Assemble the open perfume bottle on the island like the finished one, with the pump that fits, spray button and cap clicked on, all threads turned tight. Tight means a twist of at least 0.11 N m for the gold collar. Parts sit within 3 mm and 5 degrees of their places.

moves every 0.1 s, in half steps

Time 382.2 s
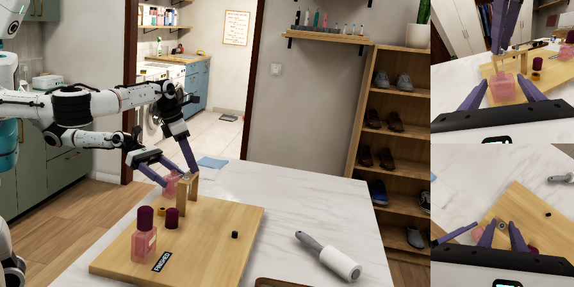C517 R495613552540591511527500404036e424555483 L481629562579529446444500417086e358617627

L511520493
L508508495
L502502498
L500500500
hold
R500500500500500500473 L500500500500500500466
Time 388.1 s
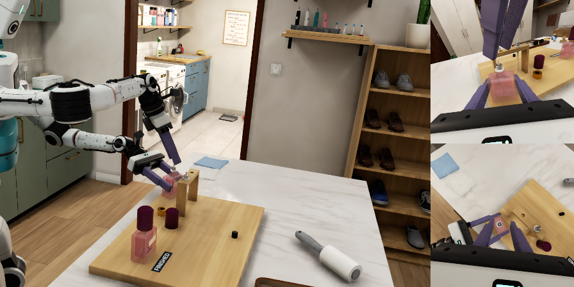C517 R479608561539591516537500407046e423552481 L483632561579529446444500417066e359616626

R489514407500510500500
R487558395500508500500
R487574395500508500500
R489576409498508500500
R491574431498506500500
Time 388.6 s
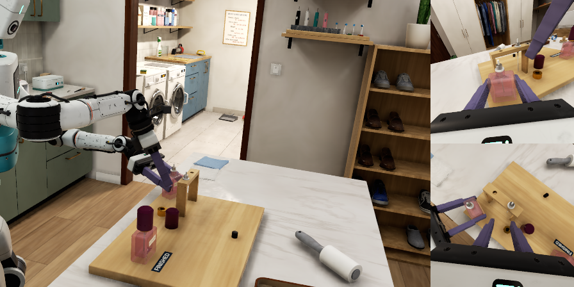C517 R475621535541590513530500405046e412558460 L482632561579529446444500417066e359616626

R494562458500506500500
R498544482
R500524496
R500508500
hold
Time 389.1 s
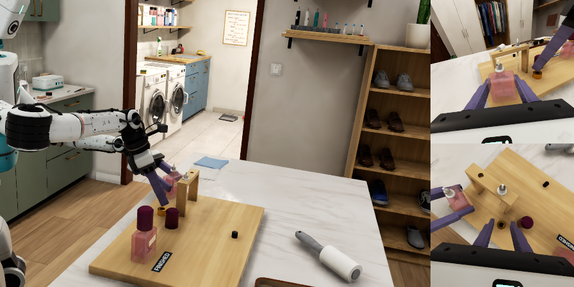C517 R475631529541590512527500404046e410562457 L482632561579529446444500417066e359616626

hold
R500512502e504498504
R500524502e507498505
R500534500
R502540500
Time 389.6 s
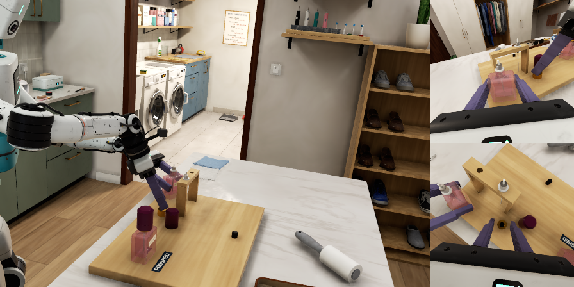C517 R475635530541591511527500404046e410562457 L482632561579529446444500417066e359616626

R500534500
R500522500
R500512500
hold
R500500500
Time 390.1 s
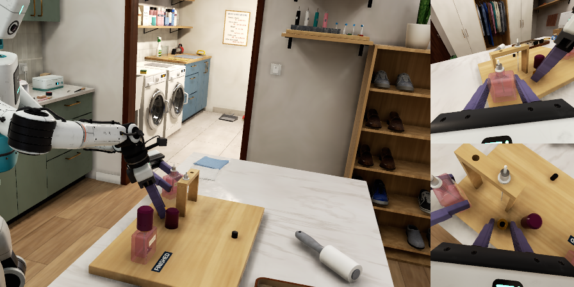C517 R475641530541590512527500404046e411564458 L482632561579529446444500417066e359616626

hold
R500498500500500500476
hold
hold
hold
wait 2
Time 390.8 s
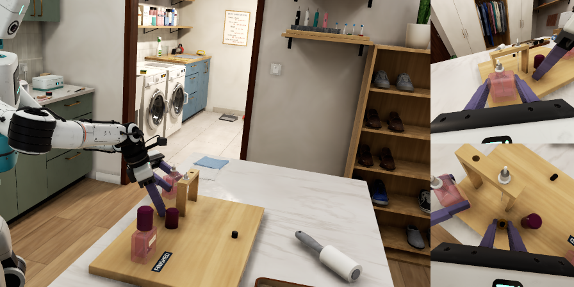C517 R475641530541590512527500404029e411564458 L482632561579529446444500417066e359616626

R500498500
R500486500
R500466502500498500500
R499440514500492500490
R497418530500486500500
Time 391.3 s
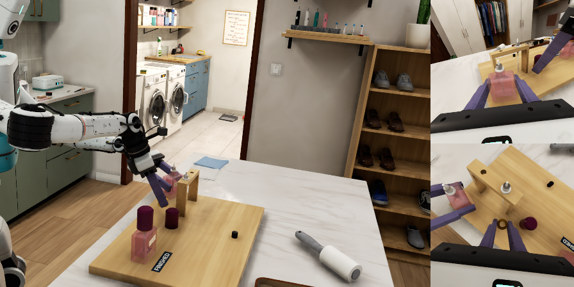C517 R475633531541590513530500405029e410562457 L482632561579529446444500417066e359616626

R493412555500484502500
R491416575498484502500
R493424587498486500500
R491432589500486500500e532466559
R490448583502484500500
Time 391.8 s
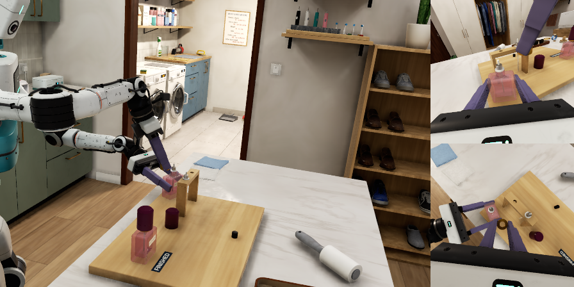C517 R472610553538591518544500410029e418554469 L483632561579529446444500417066e359616626

R493468571502482500500
R496496545502488500500
R500512516500494498500
R500514502
hold
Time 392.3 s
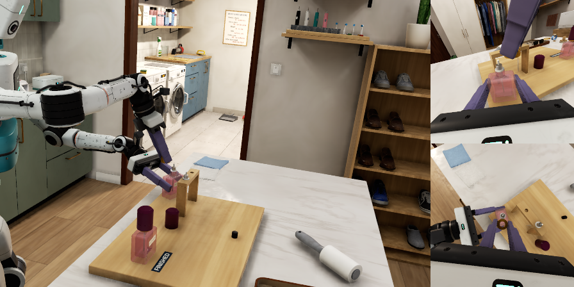C517 R471610561537591521551499414029e421553476 L483632561579529446444500417066e359616626

hold
hold
R515502509
R528504517
R530506519
R525508514
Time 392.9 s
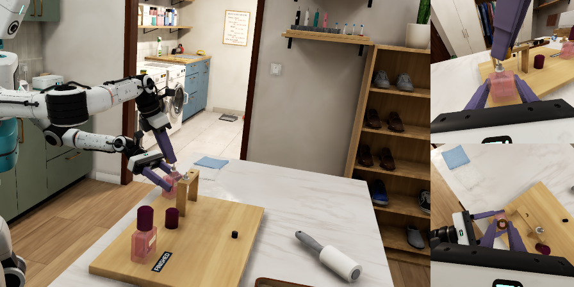C517 R475611563536591521551500414029e422553480 L483632561579529446444500417066e359616626

R517518508
R506528503
R502528502
R500522500
R500520500
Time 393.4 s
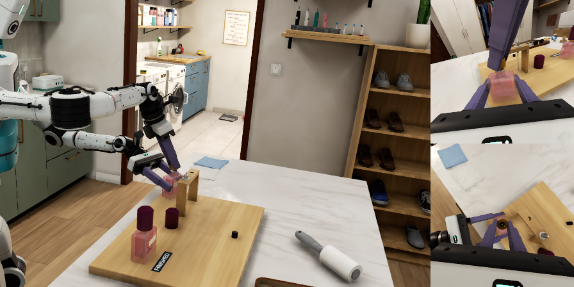C517 R478617565537591521551499414029e423556481 L483632561579529446444500417066e359616626

R500518498
R500510500
hold
hold
R500504500
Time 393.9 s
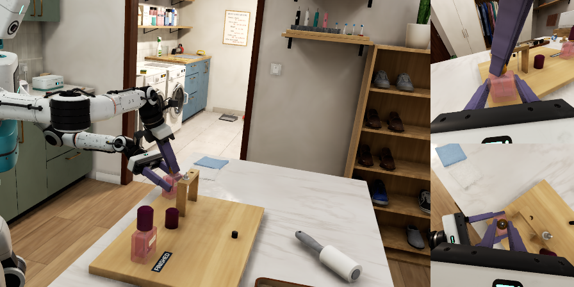C517 R478619565537591521551499414029e423557481 L483632561579529446444500417066e359616626

R500508500
R500508500
hold
hold
R500504500500500502515
hold
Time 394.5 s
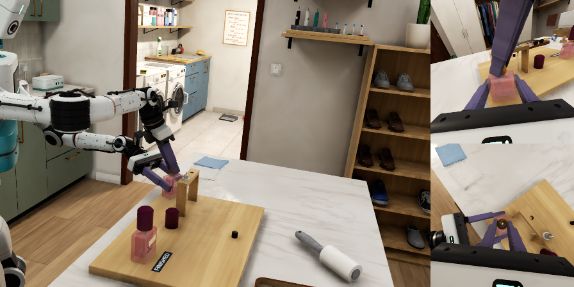C517 R478620565536591522551500414028e423558481 L482632561579529446444500417066e359616626

hold
hold
hold
hold
R500500500496498504500
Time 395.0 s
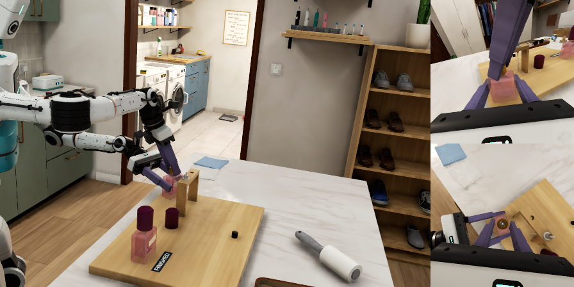C517 R478620565536591521551500414043e423558481 L482632561579529446444500417066e359616626

R500502498491498513500e507484525
R500502500484496524500
R500500498478494536500
R498500500474494541500
R496498502477496534500
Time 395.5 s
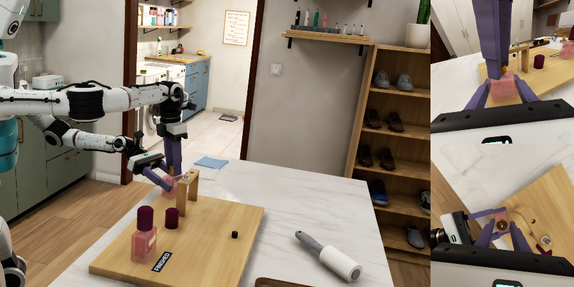C517 R478621565508600505555500417043e427555499 L482632561579529446444500417066e359616626

R498498500484496524500
R500500498493498511500
hold
R502500498
hold
hold
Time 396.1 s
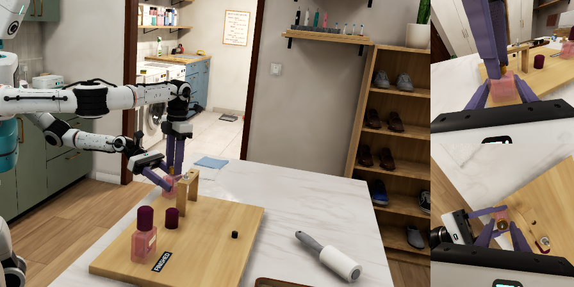C517 R478620564500600500556500417043e427555509 L482632561579529446444500417066e359616626

R500500500500500500478
hold
hold
hold
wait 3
R500500500500512500500
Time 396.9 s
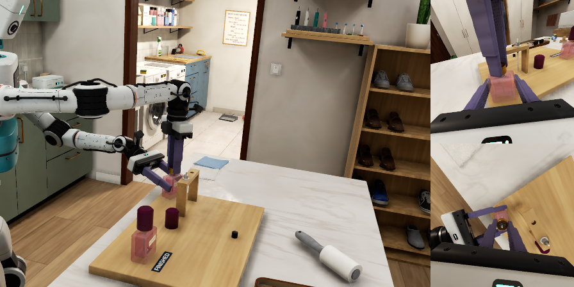C517 R478620564500600500556500417029e427555509 L482632561579529446444500417066e359616626

R500500500500532500490
R500500500500560500500
R500500500500588500500
R500500500500604500500e500494500
R500500500500608500500
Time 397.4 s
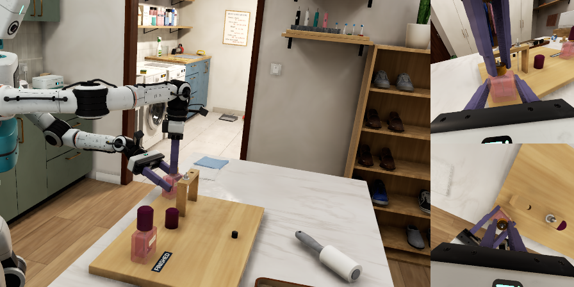C517 R478620564500600500497500400029e427555509 L482632561579529446444500417066e359616626

R500500500500608500500
R500500500500608502500e498496500
R500500500500610502500
R500502500498610500500
R500502500498608500500
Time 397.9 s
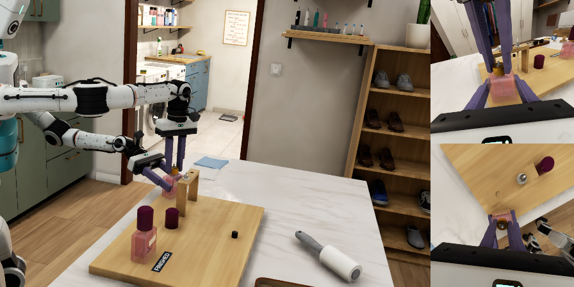C517 R478621564500600500413500450029e427554509 L482632561579529446444500417066e359616626

R500502498500608500500e500494498
R500502498500610500500
R500502498500610502500
R498502498500608502500
R498502498500608500500e502494502
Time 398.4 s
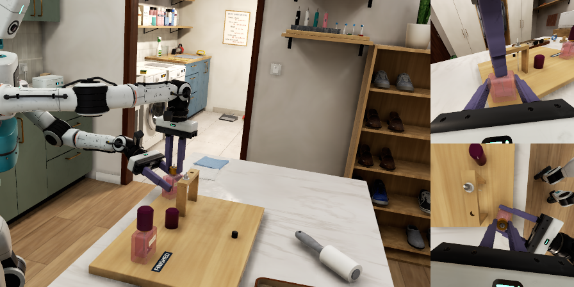C517 R478621564500600500412500548029e427554509 L482632561579529446444500417066e359616626

R498502500500610502500
R498502500500610502500
R498502500500608502500e500494504
R498502500500608502500
R498502500500610502500
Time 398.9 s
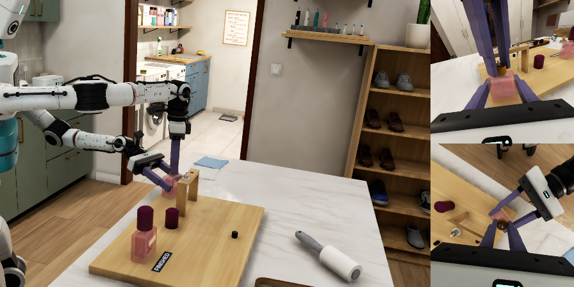C517 R478621564500600500495500600029e427552509 L482632561579529446444500417066e359616626

R498502500500610500500
R498502500500608500500e500494500
R498502500500608502500
R498502500500608502500
R498502500500610500500e500494502
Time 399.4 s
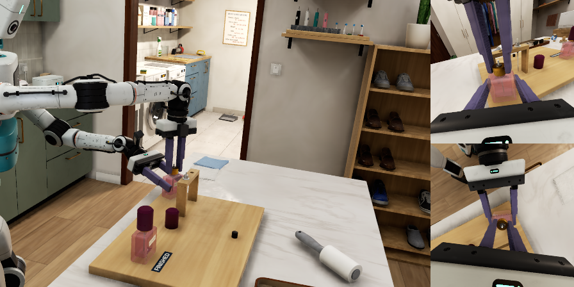C517 R478621564500600500576500565029e427552509 L482632561579529446444500417066e359616626

R498502500500610500500
R500502500500608500500
R500502500500594500500
R500502502500574500500e498494502
R500502502500546500500
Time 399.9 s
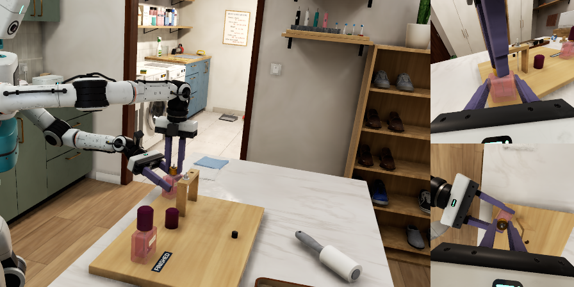C517 R478621564500600500596500470029e426551510 L482632561579529446444500417066e359616626

hold
R500502500502504500500
hold
hold
R500502502500498500511
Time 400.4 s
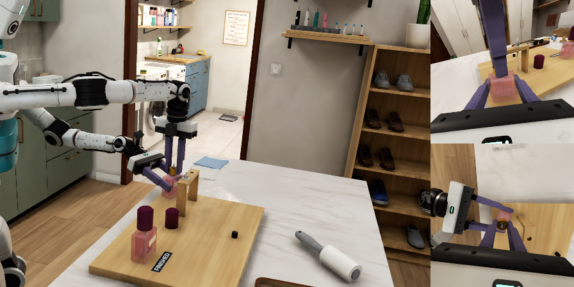C517 R478621564500600500592500462029e426550509 L482632561579529446444500417066e359616626

R500502502500496500500
R500502500500492500500
R500502500500482500500
R500502500500468500500
R502500500500434500500
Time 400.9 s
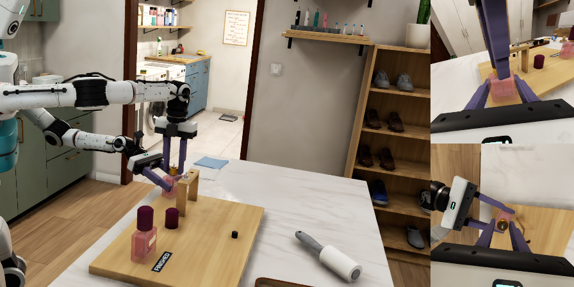C517 R478621564500600500597500475040e426551509 L482632561579529446444500417066e359616626

R500498500500402500500
R500498502500388500500e500500504
R500500500500386500500
R500500500500384500500
R500500498500384500500e500502498
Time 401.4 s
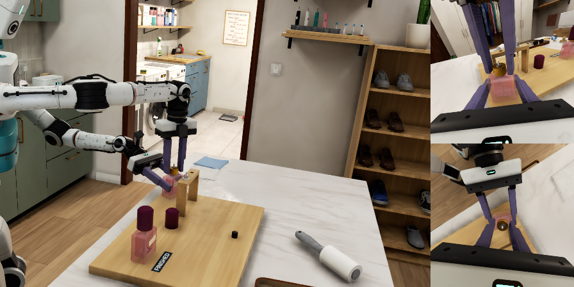C517 R478621564500600500573500568040e427552509 L482632561579529446444500417066e359616626

R502500500500384500500
R500500500500384500500
R500500500500384500500
R500500500500386500500e498498498
R500500500500386500500
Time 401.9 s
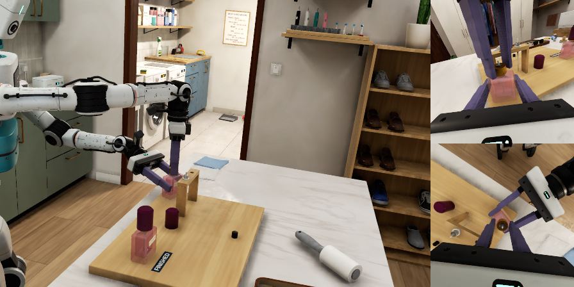C517 R478621564500600500474500597040e427553509 L482632561579529446444500417066e359616626

R500498502500384498500
R500500500500384500500
R500500500500384500500e500502500
R500500500500384500500
R500500500500386500500
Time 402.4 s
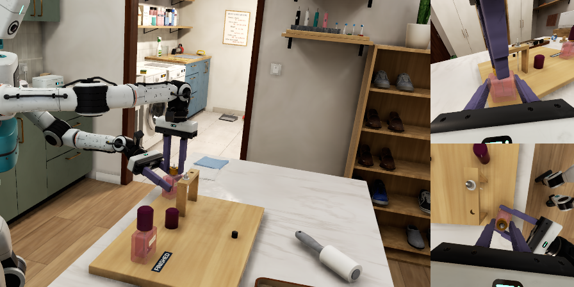C517 R478621564500600500402500522040e427554509 L482632561579529446444500417066e359616626

R500500500500386500500e498498498
R500500500500384498500
R500500500500384500500
R500500500500388500500
R500500500502410500500e502500498
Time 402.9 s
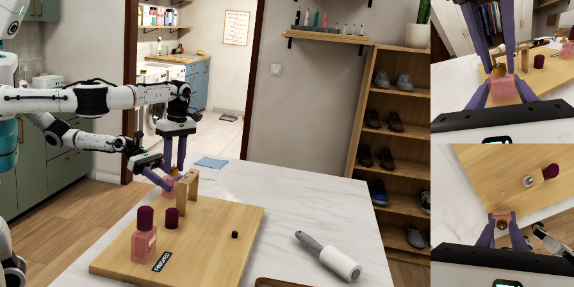C517 R478621564500600500434500425040e427555509 L482632561579529446444500417066e359616626

R500500498500436500500
R500500500500466500500
R500502502500488500500
hold
hold
R500500500500502500482
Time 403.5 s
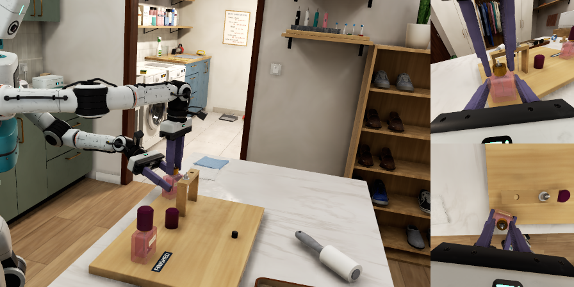C517 R478621564500600500459500409040e427555509 L482632561579529446444500417066e359616626

hold
R500500500500500500500
hold
R500500500500504500500
R500500500500520500500
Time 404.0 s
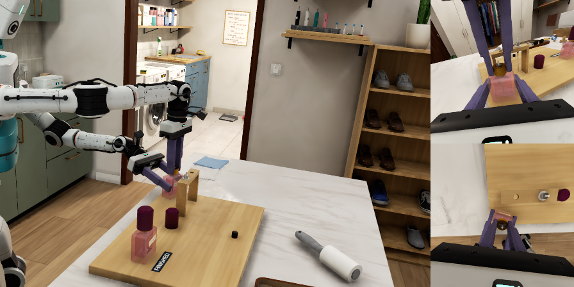C517 R478621564500600500456500410028e427555509 L482632561579529446444500417066e359616626

R500500500500540500500
R500500500500572500490
R500500500500600500500e500494500
R500500500500612500500
R500500498500614500500
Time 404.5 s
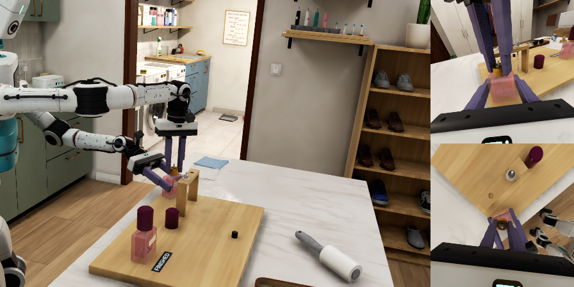C517 R478621564500600500405500469028e427554509 L482632561579529446444500417066e359616626

R500500498500614500500e500494498
R500500498500614500500
R500500500500616502500
R498500500500616502500e500494504
R498500500498614500500
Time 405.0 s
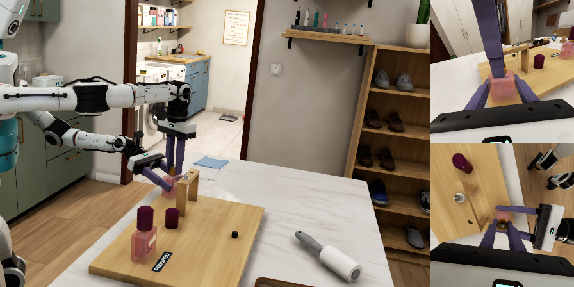C517 R478621564500600500428500569028e427553509 L482632561579529446444500417066e359616626

R498500500500614500500
R498500500500614502500
R498500500500614502500e498496502
R498500500500614502500
R498500500500614502500
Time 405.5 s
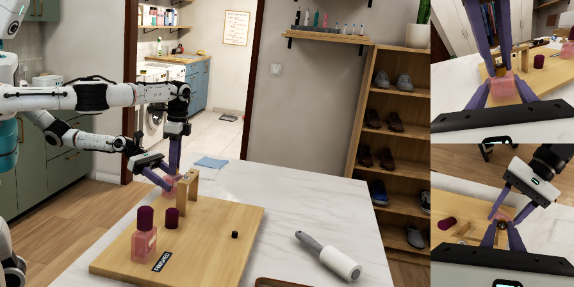C517 R478621564500600500526500597028e427553509 L482632561579529446444500417066e359616626

R498500500500614502500e498494500
R498500500500616500500
R498500500500616500500
R498502502502614500500e500494498
R498502502502614500500
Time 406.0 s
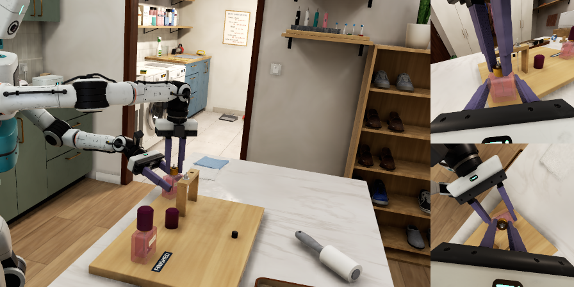C517 R478621564500600500594500533028e426551509 L482632561579529446444500417066e359616626

R498502502500610500500
R500502502500590500500
R500502502502564500500
R500502502502534500500e500494498
R500502502500512500500
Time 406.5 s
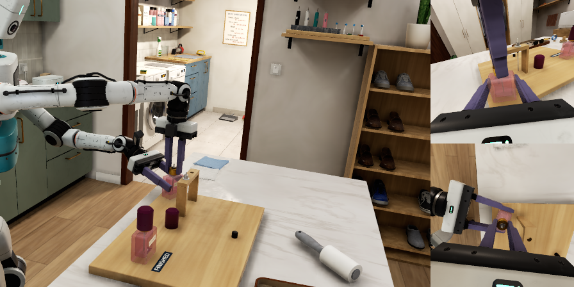C517 R478621564500600500593500463028e426551509 L482632561579529446444500417066e359616626

hold
hold
R500502500500496500511
R500502500500492500500
R500502500500482500500
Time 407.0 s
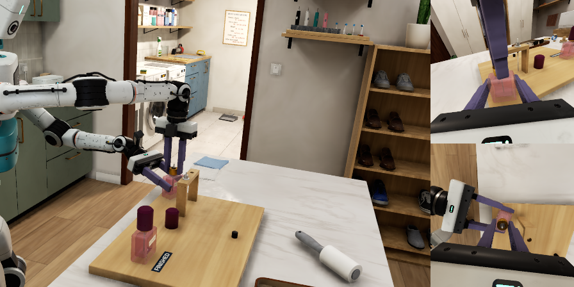C517 R478622564500600500594500466039e426551509 L482632561579529446444500417066e359616626

R500500500500468500500
R502498500500436500500
R502500500500402500500
R500500500500388500500e500502500
R500500498500386500500
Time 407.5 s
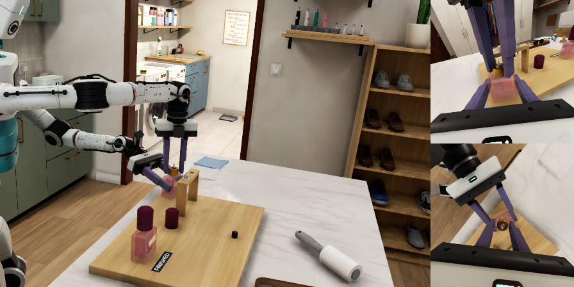C517 R478622564500600500591500541039e426552509 L482632561579529446444500417066e359616626

R500498500500384500500
R500500500500384500500e500502500
R500500500500384500500
R500500500500384500500
R500500500500386500500e500502500
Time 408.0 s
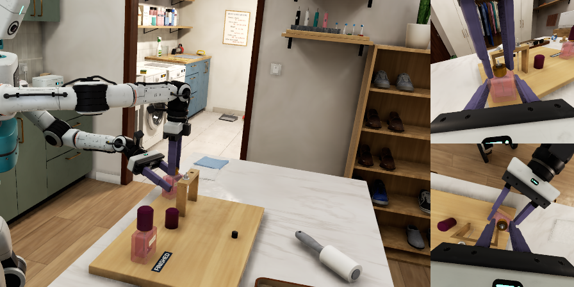C517 R478621564500600500506500600039e427553509 L482632561579529446444500417066e359616626

R500500500500386500500
R500500500500384500500
R500502500500384500500e500502500
R500500500500384500500
R500498500500384498500
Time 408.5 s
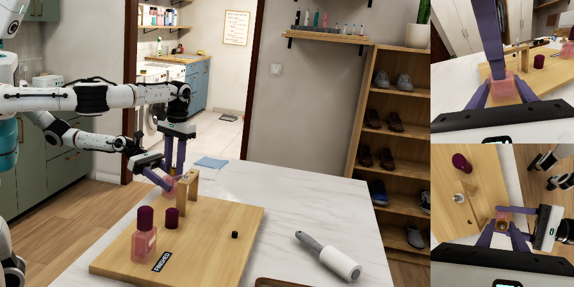C517 R478621564500600500415500552039e427554509 L482632561579529446444500417066e359615626

R500500500500386500500
R500500498500386500500e500498500
R500500500500384500500
R500498500500384500500
R500500500500384500500
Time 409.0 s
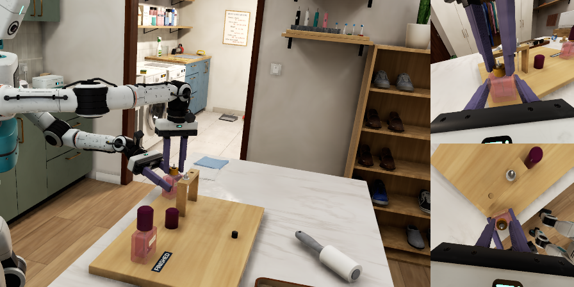C517 R478621564500600500414499449039e427555509 L482632561579529446444500417066e359616626

R500500500502388500500e500496496
R500500500500410500500
R502500500500436498500
R500502502500466500500
R500500500500488500500
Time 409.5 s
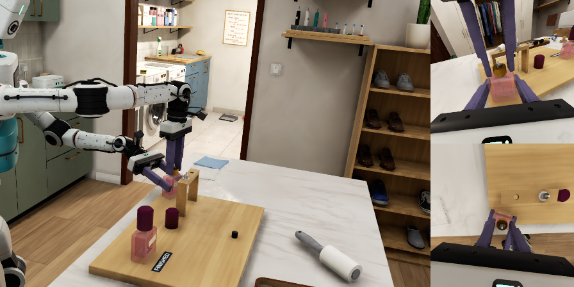C517 R478621564500600500459500409039e427555509 L482632561579529446444500417066e359616626

R500500500
hold
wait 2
R500500500500502500482
hold
hold
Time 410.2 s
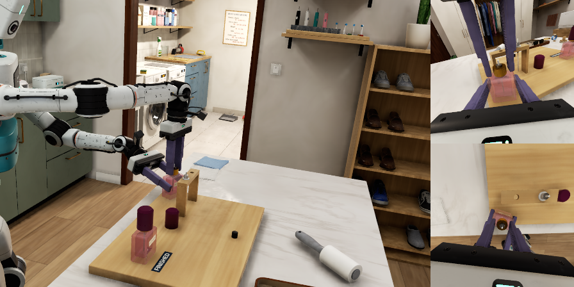C517 R478621564500600500459500409039e427555509 L482632561579529446444500417066e359616626

hold
hold
hold
R500500500500510500500
R500500500500528500500
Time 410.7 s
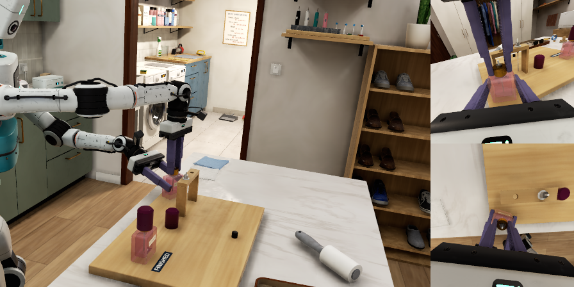C517 R478621564500600500454500411028e427555509 L482632561579529446444500417066e359616626

R500500500500556500490
R500500500500588500500
R500500500500608500500e498494496
R500500500500614500500
R500500500500614500500
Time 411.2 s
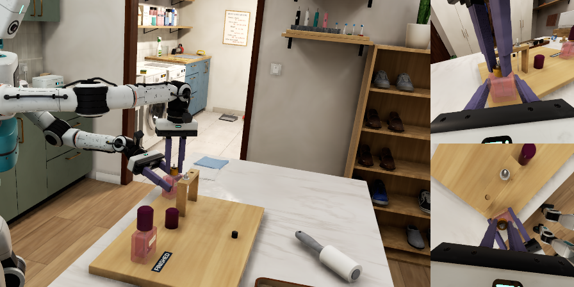C517 R478621564500600500402500480028e427554509 L482632561579529446444500417066e359615626

R500502500500614500500e498496496
R500502498500614500500
R498502500500614500500
R498502500500614500500
R498502500500616502500e498492500
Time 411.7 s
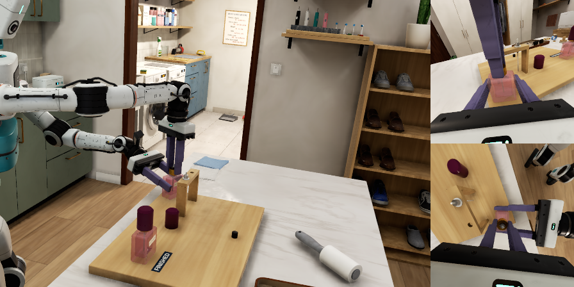C517 R478621564500600500435500576028e427554509 L482632561579529446444500417066e359616626

R498502500500616502500
R498502500500614500500
R498502500500614500500
R498502500500614502500e498496500
R498502500500614502500
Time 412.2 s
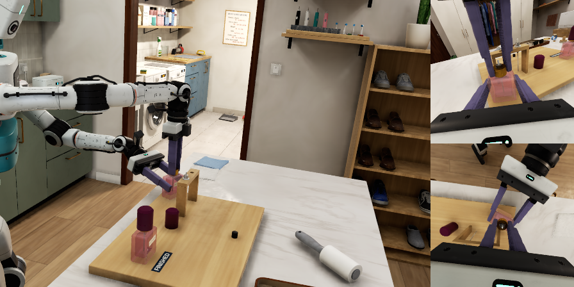C517 R478622564500600500536500593028e427553509 L482632561579529446444500417066e359616626

R498502500500614500500
R498502500500614500500e500496500
R498502500500614502500
R498502500500616502500
R498502500500616500500e498492498
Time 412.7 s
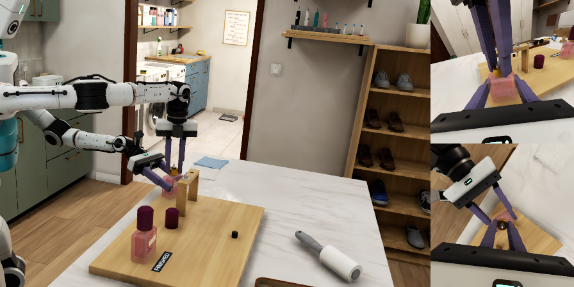C517 R478622564500600500599500512028e427552509 L482632561579529446444500417066e359615626

R498502502500602500500
R500502502500578500500
R500502500502548500500
R500502500502520500500
R500502502500506500500
